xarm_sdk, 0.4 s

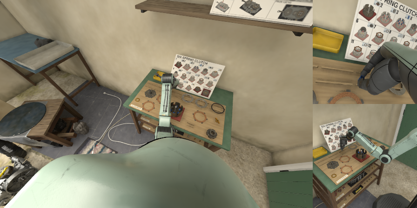R 694 198 110, 9 21 -97, 94 -35 1, 0, tips 20 42 148, 22 69 150, 8 54 78, -13 51 70. Base. Camera 58 21 767, 53 25 -81, 43 -90 0
arm.set_servo_cartesian([694.4, 198.0, 109.8, 179.4, -13.4, 69.9])
arm.set_gripper_position(0)
arm.move_thumb(19.5, 42.2, 148.3)
arm.move_index(21.7, 68.9, 150.3)
arm.move_middle(8.4, 53.8, 78.3)
arm.move_ring(-13.2, 51.3, 69.6)
base.move(0.0, 0.0, 0.0)

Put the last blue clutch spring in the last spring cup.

arm.set_servo_cartesian([614.3, 142.4, 131.0, 179.9, -13.0, 64.1])
arm.move_thumb(19.5, 48.4, 146.6)
arm.move_index(22.6, 63.5, 148.9)
arm.move_middle(8.4, 53.8, 78.1)
arm.move_ring(-13.2, 51.4, 69.6)
base.move(0.0, 0.2, 0.0)
